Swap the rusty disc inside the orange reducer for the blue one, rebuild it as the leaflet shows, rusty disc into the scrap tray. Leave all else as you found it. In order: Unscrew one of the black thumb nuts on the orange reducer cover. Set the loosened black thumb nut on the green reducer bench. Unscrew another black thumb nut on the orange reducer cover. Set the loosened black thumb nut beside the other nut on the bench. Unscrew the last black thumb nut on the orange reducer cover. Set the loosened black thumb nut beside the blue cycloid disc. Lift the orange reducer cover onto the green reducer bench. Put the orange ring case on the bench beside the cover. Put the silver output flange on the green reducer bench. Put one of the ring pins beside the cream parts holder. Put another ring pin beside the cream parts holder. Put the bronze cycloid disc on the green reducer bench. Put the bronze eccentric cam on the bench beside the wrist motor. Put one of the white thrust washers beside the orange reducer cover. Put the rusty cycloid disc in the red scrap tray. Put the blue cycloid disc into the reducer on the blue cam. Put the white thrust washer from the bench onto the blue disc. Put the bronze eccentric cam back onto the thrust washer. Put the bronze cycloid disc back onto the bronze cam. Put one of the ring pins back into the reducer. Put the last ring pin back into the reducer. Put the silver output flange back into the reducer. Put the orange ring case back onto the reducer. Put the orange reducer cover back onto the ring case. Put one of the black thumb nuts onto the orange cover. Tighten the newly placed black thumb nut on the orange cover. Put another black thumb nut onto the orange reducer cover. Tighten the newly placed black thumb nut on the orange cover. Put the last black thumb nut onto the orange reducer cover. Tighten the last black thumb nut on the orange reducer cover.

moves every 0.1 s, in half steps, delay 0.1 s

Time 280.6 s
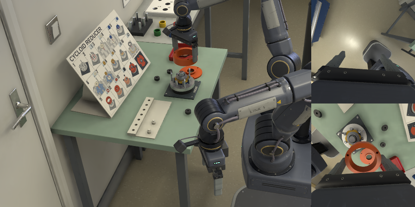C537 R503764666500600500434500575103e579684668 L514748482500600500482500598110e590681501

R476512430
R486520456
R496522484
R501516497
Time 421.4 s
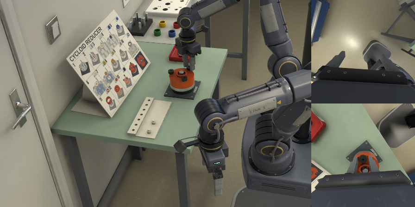C537 R509773665500600500581500441031e578679656 L514748482500600500482500598110e590681501

R502500499500396500500
R502500499500394500500
R502498499500394500500
R503498501500394500500e503506520
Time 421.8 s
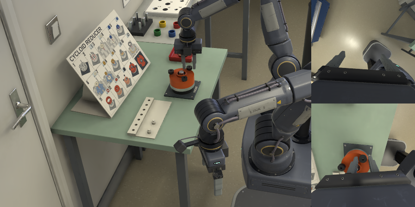C537 R509773665500600500600500506031e579680659 L514748482500600500482500598110e590681501

R501498502500392500500
R501500502500396500500
R502500499500394500500
R502500499500396500500
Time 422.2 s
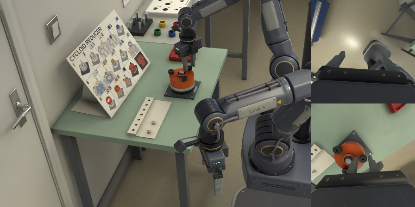C537 R508773665500600500566500575031e579681662 L514748482500600500482500598110e590681501

R502498499500392500500
R502498499500394500500
R503500501501396502500
R503500501501394502500
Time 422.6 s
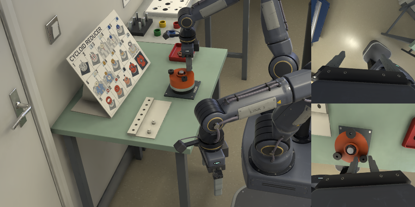C537 R509773665500600500482500598031e580682665 L514748482500600500482500598110e590681501

R502498499500394500500
R500498500500396500500
R500500500500396500500
R503500501500392500500
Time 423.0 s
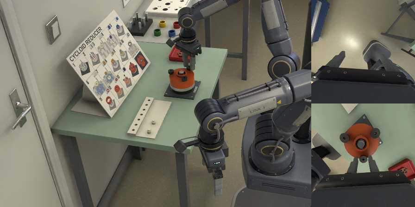C537 R508773665500600500424500565031e580683668 L514748482500600500482500598110e590681501

R503500501500392500500
R502498499500394500500
R502498499501392502500
R502500499501394502500
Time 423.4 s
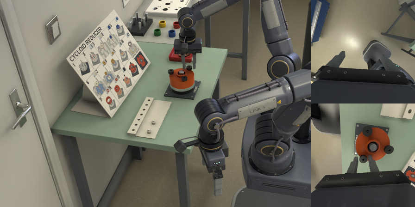C537 R509773665500600500400500490031e581684670 L514748482500600500482500598110e590681501

R502500499500394500500
R500498500500396500500
R501498502500400500500
R503500501500440500500e503508514
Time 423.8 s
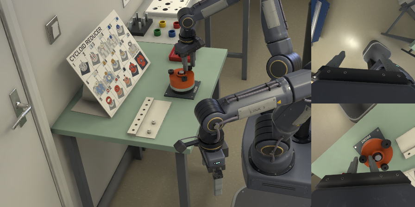C537 R508773665500600500444500417031e581686673 L514748482500600500482500598110e590681501

R502500499500478500500
hold
R502498499501500502481
hold
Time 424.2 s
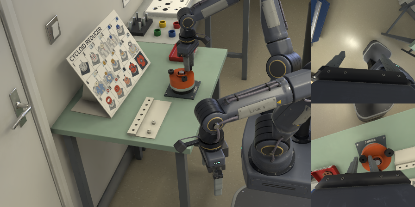C537 R508773665500600500452500412031e581687674 L514748482500600500482500598110e590681501

R502498499500502500500
hold
hold
hold
